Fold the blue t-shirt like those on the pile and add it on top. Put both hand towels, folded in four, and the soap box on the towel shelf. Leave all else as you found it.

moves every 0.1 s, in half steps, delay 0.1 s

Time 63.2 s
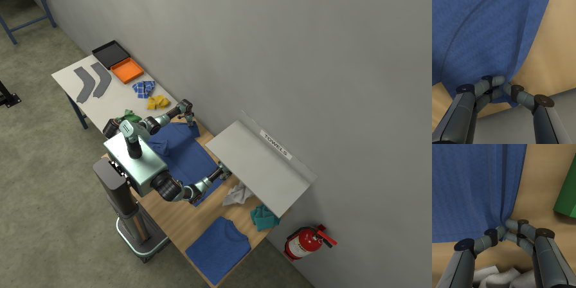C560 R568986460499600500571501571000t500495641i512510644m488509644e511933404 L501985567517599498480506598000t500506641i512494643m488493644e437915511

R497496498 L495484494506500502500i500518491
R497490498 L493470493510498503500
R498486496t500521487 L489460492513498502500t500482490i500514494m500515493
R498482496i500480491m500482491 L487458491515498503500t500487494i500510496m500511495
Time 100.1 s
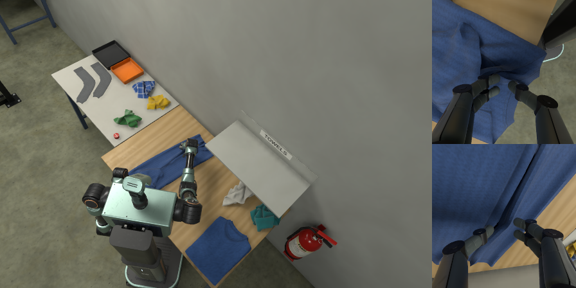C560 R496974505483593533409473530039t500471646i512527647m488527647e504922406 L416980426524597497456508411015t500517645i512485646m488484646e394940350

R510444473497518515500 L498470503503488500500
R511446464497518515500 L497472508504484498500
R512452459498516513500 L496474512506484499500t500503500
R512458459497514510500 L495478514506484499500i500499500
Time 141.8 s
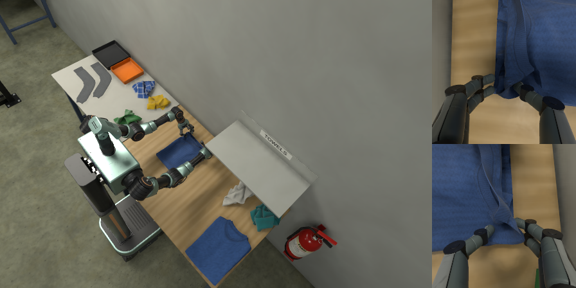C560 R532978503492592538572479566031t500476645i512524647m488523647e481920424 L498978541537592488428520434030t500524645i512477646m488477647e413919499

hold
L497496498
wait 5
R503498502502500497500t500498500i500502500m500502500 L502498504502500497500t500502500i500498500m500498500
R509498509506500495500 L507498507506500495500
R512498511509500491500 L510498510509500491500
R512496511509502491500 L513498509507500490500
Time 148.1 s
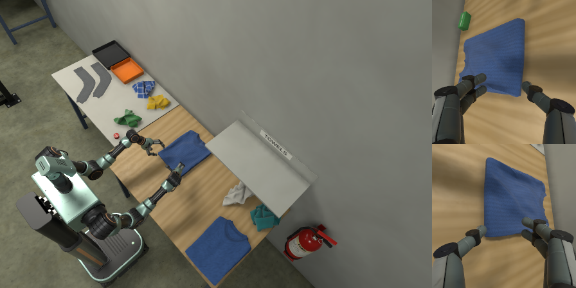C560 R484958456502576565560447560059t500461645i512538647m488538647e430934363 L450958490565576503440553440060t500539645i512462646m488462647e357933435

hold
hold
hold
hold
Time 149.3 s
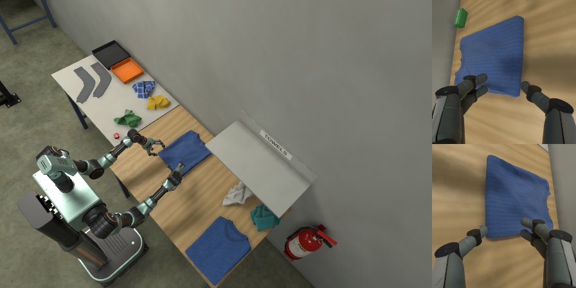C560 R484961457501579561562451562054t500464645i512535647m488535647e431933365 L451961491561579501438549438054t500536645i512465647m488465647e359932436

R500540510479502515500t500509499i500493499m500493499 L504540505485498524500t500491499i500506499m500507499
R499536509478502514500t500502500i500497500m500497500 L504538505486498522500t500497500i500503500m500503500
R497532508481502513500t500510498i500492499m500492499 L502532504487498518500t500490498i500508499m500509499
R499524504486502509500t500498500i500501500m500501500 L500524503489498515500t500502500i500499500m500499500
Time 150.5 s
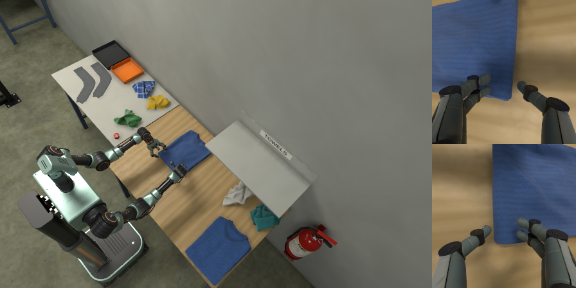C560 R484974460490590542568476569043t500470645i512530646m488529646e438925375 L452974493543590489432524431044t500531646i512470646m488470646e367924446

R500518497 L500516500
R500520497 L497520500502500501500
R498520499 L499522502
R500520500 L500522500
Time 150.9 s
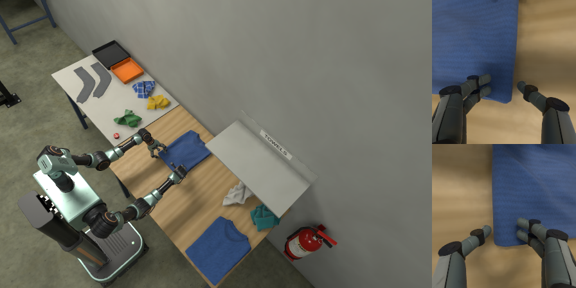C560 R485978460490590542568475569043t500470645i512530646m488529646e438924375 L452978493542590490432524431044t500531646i512470646m488470646e367924446

R500518500 L500518500
R498516499 L498516499
R498512499 L498512499
L498506499
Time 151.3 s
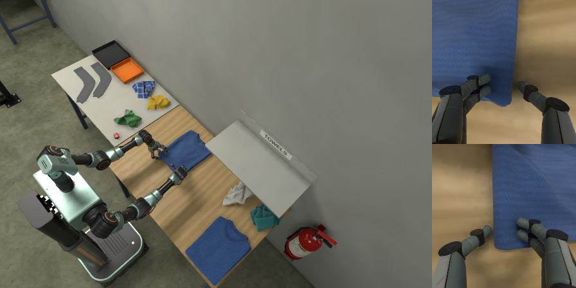C560 R485983461490590542568476569043t500470645i512530646m488529646e439924375 L452983494542590490431524431044t500531646i512470646m488470646e368923447

hold
R500502500t500499501
hold
Rm500501501 Lm500500501
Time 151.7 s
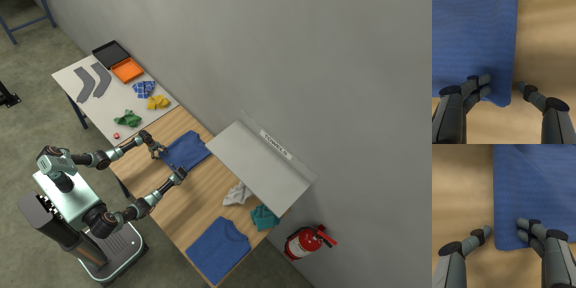C560 R485983461490590543568475569043t500470645i512530646m488530646e439924376 L452983494542590490431524431043t500531645i512470646m488470646e368923447

Lt500498500i500502500m500502500
R500506500t500506498i500495499m500495499 L502506501501500498500t500493498i500505499m500505499
R502508501502500497500t500515496i500489498m500488497 L503508502502500497500t500484496i500511498m500512497
R503508502504500495500t500524491i500481495m500481494 L503506502504500495500t500475491i500519495m500519494
R502504501505500496500t500531486i500475491m500474491 L502502501504500495500t500474490i500520494m500522494
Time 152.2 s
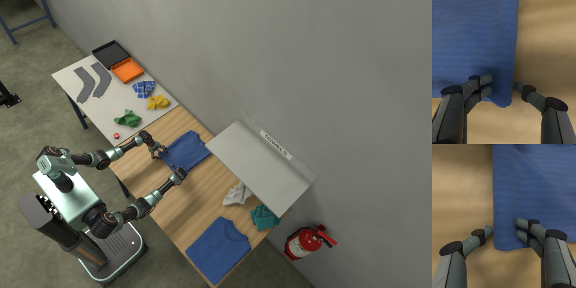C560 R485984461490590543568475569034t500475644i512526646m488526646e439924376 L453984494543590491432526432033t500524644i512475645m488474646e368922448

R500500500505500496500t500524489i500479492m500477492 L500500500504500495500t500480491i500518494m500520494
Rt500512496i500488497m500485496 L498500499504500495500t500489496i500512497m500515496
R498502499502500497500t500507499i500491498m500489498 L498502499502500497500t500495500i500509499m500510498
R500502500504500495500i500491498 L500502500504500498500i500508498m500509498
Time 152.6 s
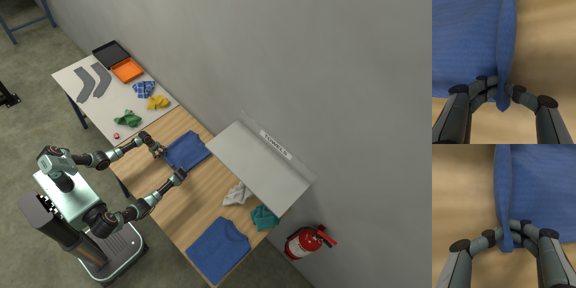C560 R486984462492589546568471568005t500492638i512514643m488515643e438925375 L454984495546588493433530432005t500507638i512486643m488485643e367924446

R502504501504500495500t500507498 L500502500504500498500t500495500i500508498m500509498
R502504501502500497500t500509497i500489497m500488496 L500504500502500497500t500493498i500509497m500510497
R502504501502500497500t500512495i500486495m500486495 L502504501502500497500t500491497i500511497m500512497
R502504501505500496500t500516493i500484494m500483494 L500504503504500495500t500488495i500514495m500514495
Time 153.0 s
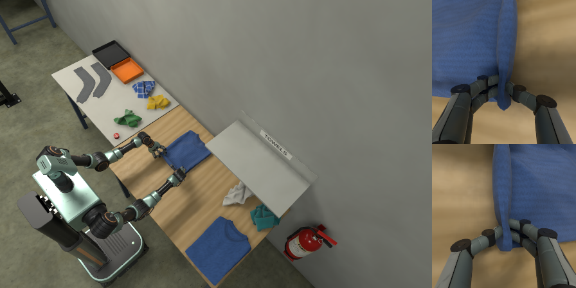C560 R486984462495588548567467567005t500491640i512513644m488514644e437926374 L454984495548587495433533433005t500509641i512486645m488486645e366925446

R502504501t500520489i500480491m500479491 L502504501504500495500t500481490i500519492m500520492
R503504500502502497500t500521488i500479490m500478490 L502506501504500498500t500479488i500521490m500521490
R503504500504500495500t500522488i500478490m500477490 L502504501504500498500t500478487i500523489m500523489
R503504500t500522487 L502504501502500497500
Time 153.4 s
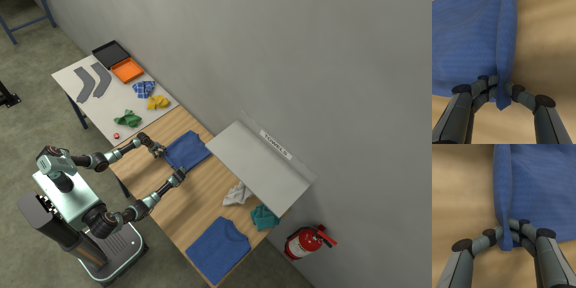C560 R487984463497586551566463566004t500492641i512513645m488513645e436926373 L455984496551586498434537434003t500507641i512486645m488487645e366925445

R503504500501500498500m500477489
Ri500477489
Rt500522487 L498502499500500500500
R500504497500500500500
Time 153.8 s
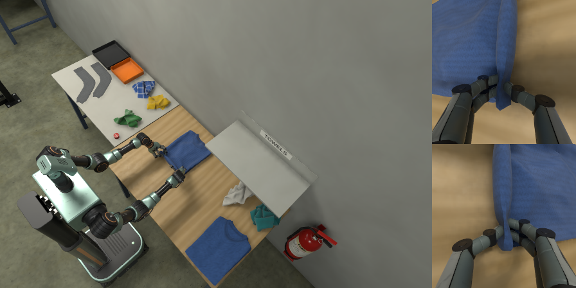C560 R487984463499585552565461565003t500492641i512513645m488513645e436927373 L455984496552585499435539435003t500507641i512486645m488487645e365926444

hold
hold
R500492500500500500500 L500492500501500498500
R502480501501500498500 L502480501
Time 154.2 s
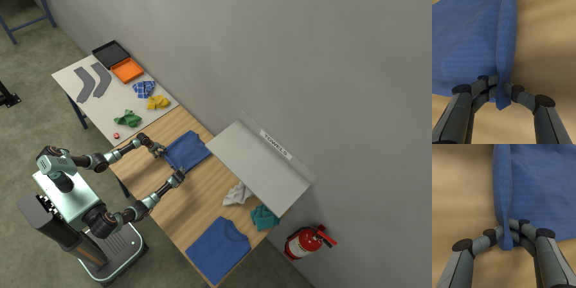C560 R487984463499585552565461565003t500492641i512513645m488513645e436927373 L455984496552585499435539435003t500507641i512486645m488487645e365926444

R502470501502500497500 L502470501501500498500
R502466501502498497500t500520489i500479490m500478490 L502464501502500497500
R500464500504498498500t500515493i500484493m500483493 L500464500504500495500
R502462501504500498500t500510496i500488495m500487495 L500462500
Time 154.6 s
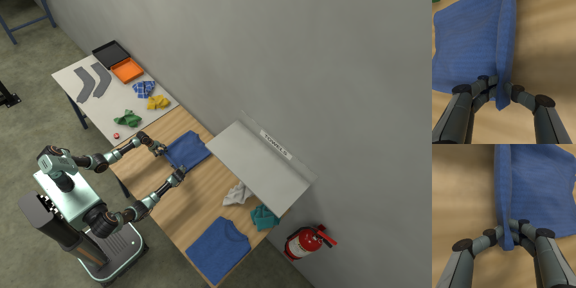C560 R488979464500585553564459565003t500492641i512512645m488513645e435928372 L456979497554584500436541435003t500507641i512486645m488487645e365927443

R502462501504500498500t500507498i500491497m500490497 L502460501502502497500
R502460504505498496500i500490496m500490496 L503460502504502495500
R503458502t500508497m500489496 L503458502504500495500
R503454502505500496500t500509497i500489496 L502454501504500495500
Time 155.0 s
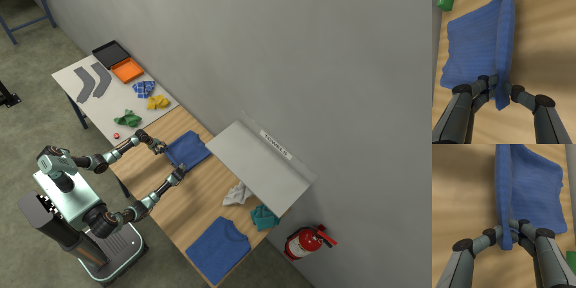C560 R489971465501583556563456564005t500491642i512513646m488513646e435928372 L456971497556583502437544437003t500507641i512486645m488487645e364927443

R503452502505500496500 L502452501504502495500
R502452504505500496500 L503452502504502495500
R505446506506498495500t500510496i500488495m500488495 L505448506504500495500
R505446506506498495500 L505446506505500494500
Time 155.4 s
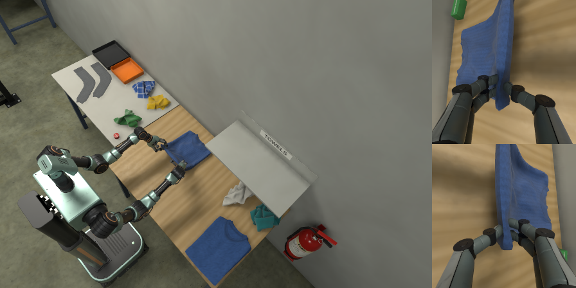C560 R490960466504581559562452562004t500492643i512513646m488513646e435927373 L458960498559581504438549438003t500507641i512486646m488487645e365927443

R507442507506500495500 L505442506505500494500
R507442507505500496500 L505442506505502494500
R507440507506498495500 L507440507505502494500
R508440506506498495500 L507440507505502494500
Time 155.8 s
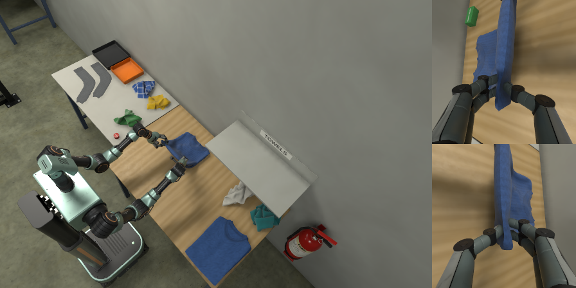C560 R491950467506578562560447560004t500492643i512513646m488513646e436926374 L459950500562578506440553440003t500506641i512486646m488487645e366925443

R508438506508500496500 L507438507503500492500
R506438505508500496500 L505438506503500492500
R505438504506498495500 L502436504505502494500
R503438502506498495500 L502436501506502492500i500524488
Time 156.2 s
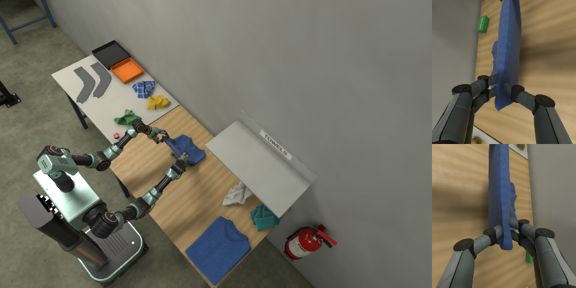C560 R493938469508575566558443558004t500492643i512513646m488513646e438924376 L461938502566575508442557442003t500506641i512486646m488487645e368923446

R500440500506500495500 L500440500505500494500
R498440499506500495500 L500440500505500494500
R498440499505500496500 L498440499505500496500
R498444499505500496500 L497444498505500496500
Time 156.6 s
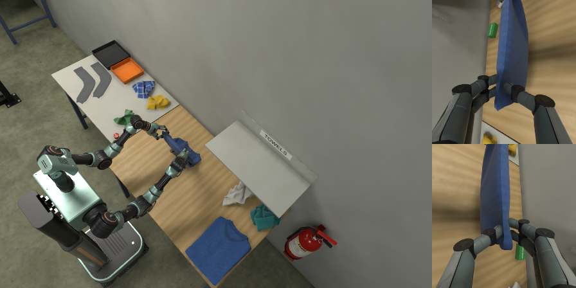C560 R494925470510571569555438556004t500492643i512513646m488513646e440922378 L461925502570571510445562444003t500506640i512486646m488487646e370921447

R498446499504500495500 L498446499504500495500
R498448499504500495500 L500450497504500495500
R497450498 L497450498504500495500m500524488
R497452498504500498500 L497450498
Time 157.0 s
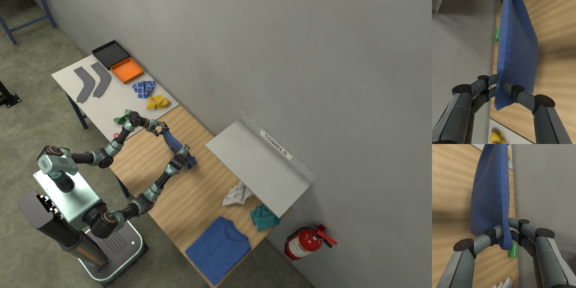C560 R494914470512569571553435554004t500492643i512513646m488513646e441919381 L461914502571569512446565446002t500506640i512486646m488487646e373918449

R498456499504500495500 L497456498502502497500
R498458499504500495500 L500458497505502496500
R498460499 L498462499
R497462498504498498500 L497462498502500497500
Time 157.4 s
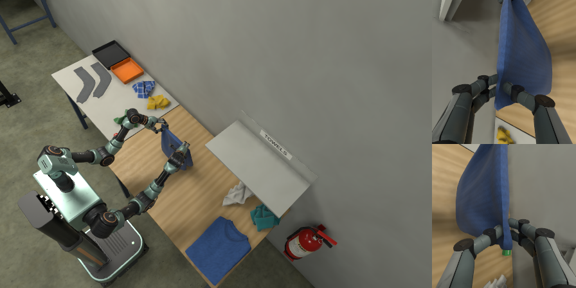C560 R494905470514567573552432552004t500492643i512513646m488513646e443916383 L461905502573567513448568448002t500506640i512486646m488487646e375915450

R498464496 L497464498502500497500
R500466497502500497500 L500466497502500497500
R498466499 L500466497502500497500
R497470498502500497500 L497468498
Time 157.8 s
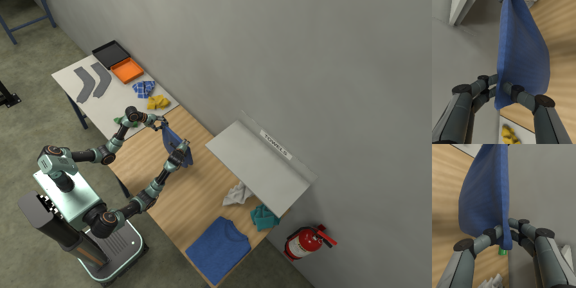C560 R494897470514565574550431551004t500492643i512513646m488513646e445913385 L461898502574565515449570449002t500506640i512486646m488487646e376913452

R497480498 L497480498
hold
hold
hold
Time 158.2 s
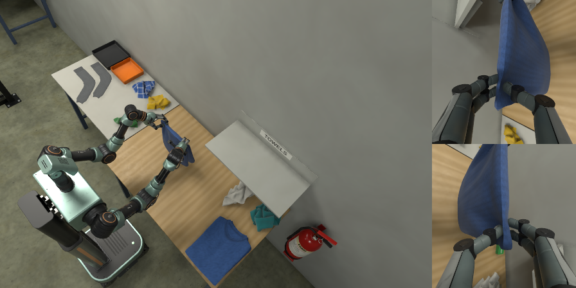C560 R494893470515565575550430551004t500492643i512513646m488513646e445912386 L461894502575565515450570450002t500506640i512486646m488487646e377911453

hold
hold
hold
hold
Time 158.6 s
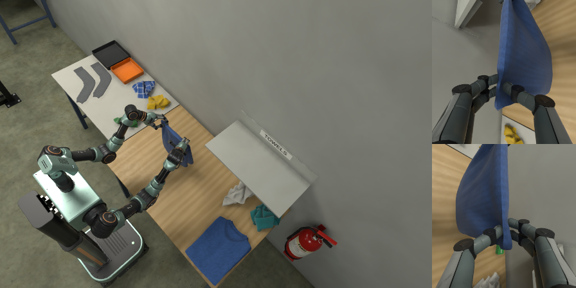C560 R494894470515565575550430551004t500492643i512513646m488513646e445912386 L462894502575565515450570450002t500506640i512486646m488487646e377911453

hold
hold
hold
hold
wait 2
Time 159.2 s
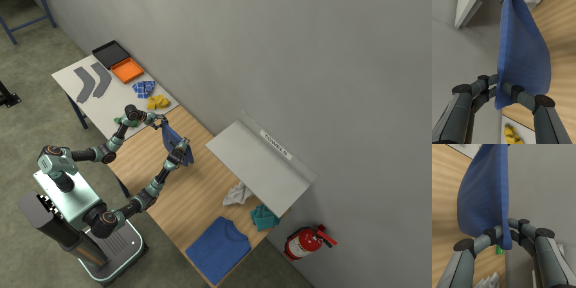C560 R494894470515565575550430551004t500492643i512513646m488513646e445912386 L461894502575565515450570450002t500506640i512486646m488487646e377911453

hold
hold
B500499500
B499494500
B498487500
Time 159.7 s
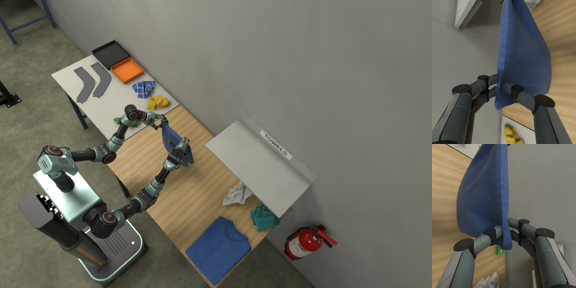C560 R494894470515565575550430551004t500492643i512513646m488513646e446912385 L462894502575564515450570450002t500506640i512486646m488487646e378911452

L499496494503500500500 B497480500
B496473500
L503496492 B494466500
L503496492 B493460499
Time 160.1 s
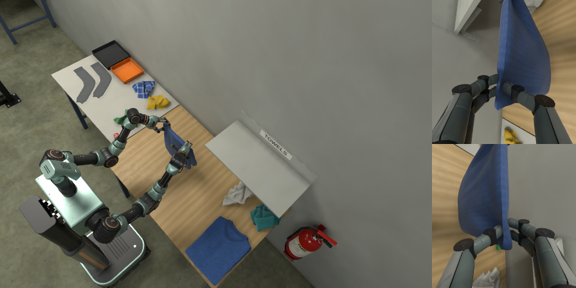C560 R499893463515565575550430551004t500492643i512513646m488513646e450912379 L467894495575564515450571450002t500506640i512486646m488487646e382912446

B493455499
B492449500
B491444500
B490440499
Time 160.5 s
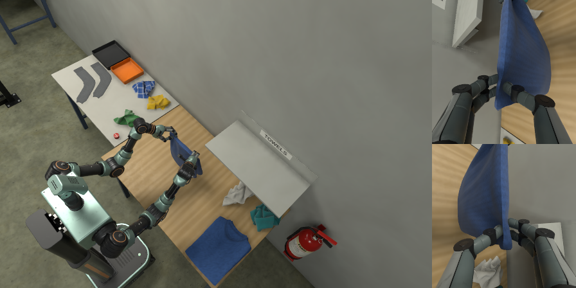C560 R511894446515565575550430551004t500492643i512513646m488513646e461912364 L479894479575564515450571450002t500506640i512486646m488487646e393911431

B490437499
B489434500
B489431500
B489430499
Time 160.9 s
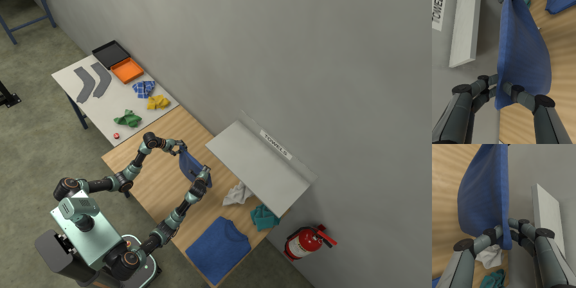C560 R530894420515565575550430551004t500492643i512513646m488513646e482912336 L498893452575564515450571450002t500506640i512486646m488487646e414911403

B488426499
B488427499
B488426499
B488426500
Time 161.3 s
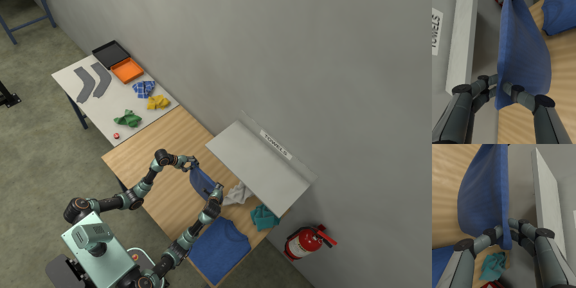C560 R547894397516565575550430550004t500492643i512513646m488513646e495912317 L515894430575564515449571451002t500506640i512486646m488487646e428911384

B489429500
B489431499
B489433499
B490437500
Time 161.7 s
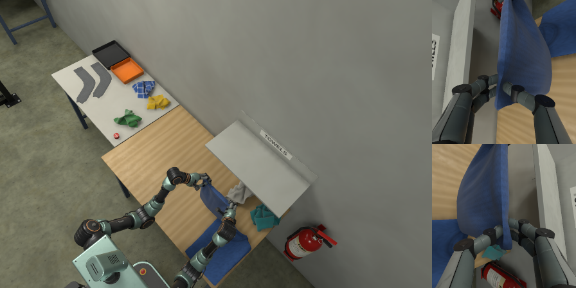C560 R565894372516564575550430550004t500492643i512513646m488513646e514912291 L533894405575564515449571451002t500506640i512486646m488487646e446911359

B490439500
B491444499
B492449499
B493454500
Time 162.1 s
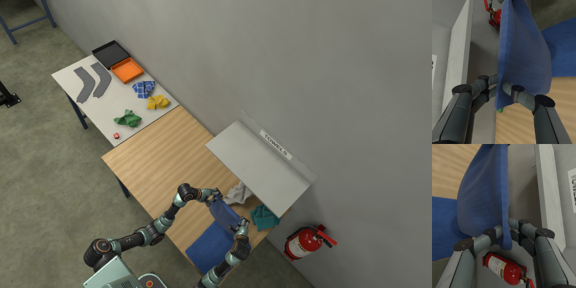C560 R581893351516564575550430550004t500492643i512513646m488513646e529912270 L548893384575564515449571451002t500506640i512486646m488487646e462911338

B493461500
B494466500
B496474500
B497480500
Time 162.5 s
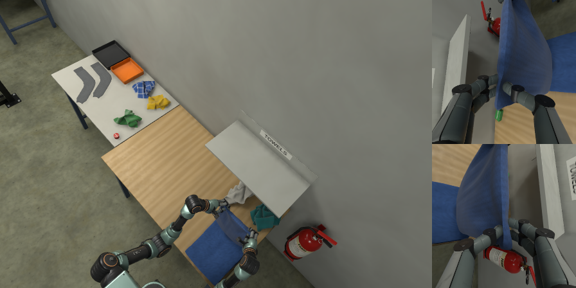C560 R590894338516564575550430550004t500492643i512513646m488513646e540912256 L558893370575564515449571451002t500506640i512486646m488487646e472911323

B498486500
B499494500
hold
hold
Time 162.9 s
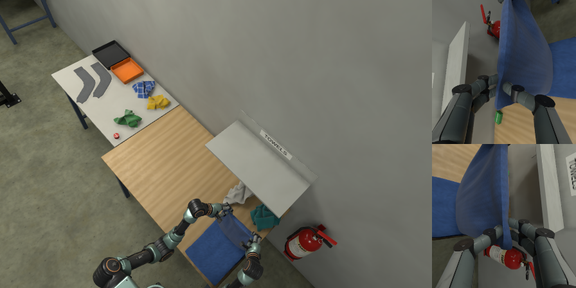C560 R593894334516564575550430550004t500492643i512513646m488513646e543912251 L561894367575564515449571451002t500506640i512486646m488487646e476911318

hold
hold
hold
hold
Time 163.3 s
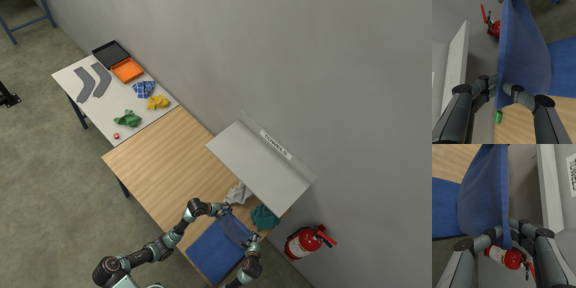C560 R592893335516565575550430550004t500492643i512513646m488513646e543912251 L560894367575564515449571451002t500506640i512486646m488487646e476911318

hold
hold
hold
hold
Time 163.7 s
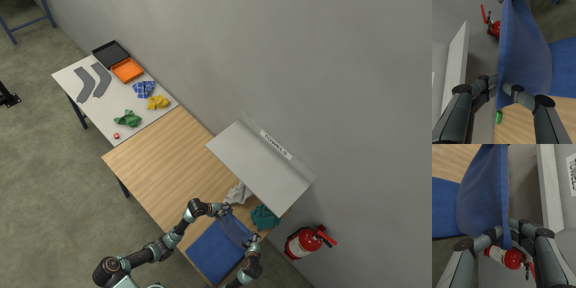C560 R593894335516565575550430550004t500492643i512513646m488513646e543912251 L560894367575564515449571451002t500506640i512486646m488487646e476911318

hold
hold
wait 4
R509498511 L509498511
R520498524 L520498524501500498500
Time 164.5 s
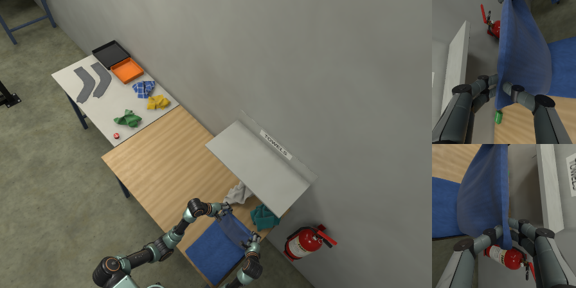C560 R593894335516565575550430550004t500492643i512513646m488513646e544911251 L561894367575564515449571451002t500506640i512486646m488487646e476911319

R526498529501500498500 L525498530
R526498529 L523498529
R523496526 L522496528
R520496524503500500500 L518496526501500498500
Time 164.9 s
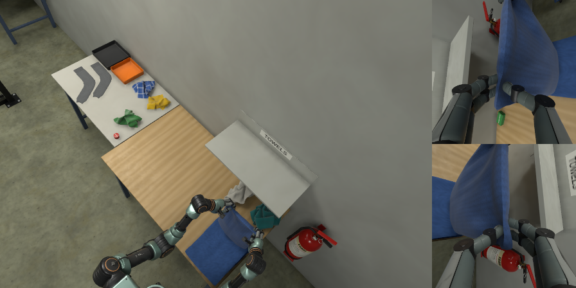C560 R598894341516564575550429550004t500492643i512513646m488513646e546907252 L565894373575564515450571451002t500506640i512486646m488487646e477907322

R518498523504500498500 L520498524502500497500
R519498521 L518498523
R519498521 L516500522501498498500
R518498520501500498500 L515498521
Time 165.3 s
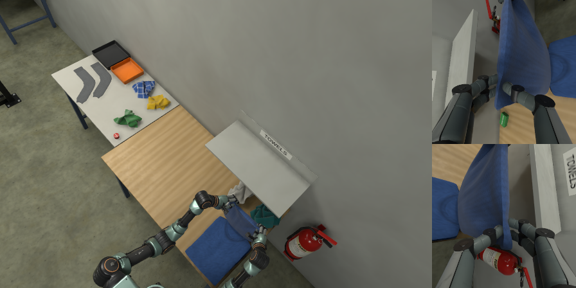C560 R602894346516563576549428549004t500492643i512513646m488513646e549903254 L570894379576563515450572451002t500506640i512486646m488487646e478903326

R516500516 L514498518501500498500
R512498514502500497500 L514498515502500497500
R511500513 L512500511
R509502509 L509502509
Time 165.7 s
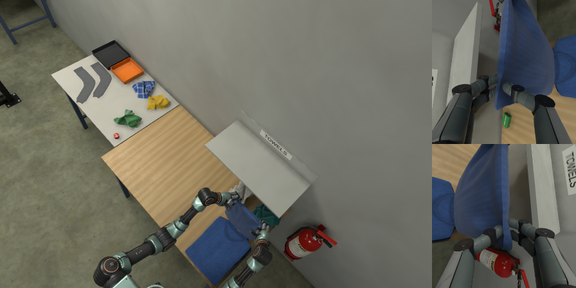C560 R606894351517563576549428549004t500492643i512513646m488513646e551899255 L574894384577562516451573452002t500506640i512486646m488487646e478899328

R507512507 L505512506
R505526504 L504526505
R502536501 L502536501
R500536497 L497536498
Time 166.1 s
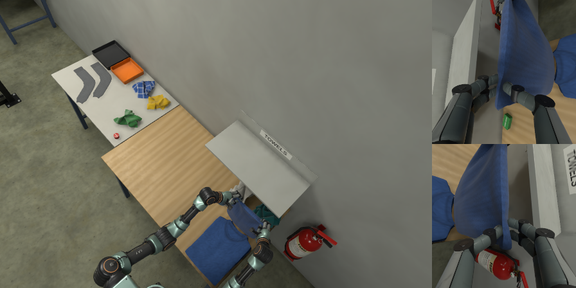C560 R608897353517562576548427549004t500492643i512513646m488513646e551898255 L576897386577562517452573452002t500506640i512486646m488487646e478899328

R488532489502500501500 L488532489
R478526479 L478526479
R469522471502498501500 L468522469498502499500
R464520464 L463522463
